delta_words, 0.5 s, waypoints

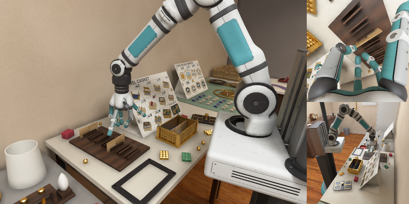R -120 396 770, 1 100 1, -82 0 58, 20, tips 0 -18 147, 109 -35 132, 11 15 147, -10 14 147, -111 -36 131. Base. Camera 518, 2 35 94, 100 -5 0

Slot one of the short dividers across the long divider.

R left 15 down 20 near 8 tipaway 0 close 1i504499496m500500500r500500500l498499498 B500500500
